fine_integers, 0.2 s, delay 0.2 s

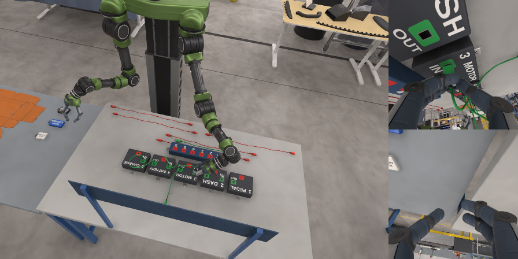R 489 -406 107, 59 0 -81, -27 94 -19, 27, tips 0 -23 146, 12 21 147, -12 21 146. L 623 410 89, -8 -60 -80, 89 -40 20, 4, tips 0 13 144, 12 1 140, -12 -18 147. Base. Camera 1242 441 1203, -63 -7 -78, -22 97 8
48924,-40580,10716,-4222,24859,-1305,2675,0,-2267,14558,1152,2097,14674,-1151,2139,14621,62332,40981,8880,22139,13376,-5466,425,0,1288,14392,1151,59,14047,-1152,-1752,14664,0,0,0

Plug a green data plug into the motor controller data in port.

48928,-40574,10709,-4219,24857,-1294,2686,0,-2309,14543,1151,2073,14714,-1151,2138,14626,62285,40956,8923,22132,13367,-5482,1533,0,1460,14437,1152,-1888,14739,-1152,-1616,14709,2,13,0
